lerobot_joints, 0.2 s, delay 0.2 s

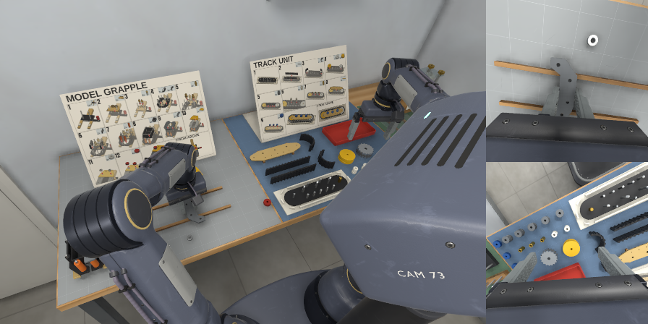R joints 0 12 -28 77 -12 83 -7, 410 -454 161, 0 0 -100, 34 94 0, 110. L joints -9 28 8 100 -26 60 34, 455 142 21, 0 0 -100, -7 100 0, 27. Torso joints 411. Base. Camera -43 204 749, 61 -29 -73, -39 -92 4
{"right_j1.pos": -0.2, "right_j2.pos": 12.1, "right_j3.pos": -28.3, "right_j4.pos": 76.6, "right_j5.pos": -11.9, "right_j6.pos": 83.4, "right_j7.pos": -6.7, "right_grip.pos": 100, "left_j1.pos": -8.6, "left_j2.pos": 28.3, "left_j3.pos": 7.5, "left_j4.pos": 99.8, "left_j5.pos": -26.3, "left_j6.pos": 60.3, "left_j7.pos": 34.5, "left_grip.pos": 25, "t1.pos": 411.2, "forward.pos": 0.0, "left.pos": 0.0, "turn_left.pos": 0.0}

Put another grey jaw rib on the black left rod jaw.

{"right_j1.pos": -0.2, "right_j2.pos": 12.1, "right_j3.pos": -28.3, "right_j4.pos": 76.6, "right_j5.pos": -11.9, "right_j6.pos": 83.4, "right_j7.pos": -6.7, "right_grip.pos": 100, "left_j1.pos": -8.4, "left_j2.pos": 26.2, "left_j3.pos": 7.9, "left_j4.pos": 98.8, "left_j5.pos": -25.4, "left_j6.pos": 63.1, "left_j7.pos": 33.1, "left_grip.pos": 0, "t1.pos": 411.2, "forward.pos": -0.1, "left.pos": -0.2, "turn_left.pos": 0.0}
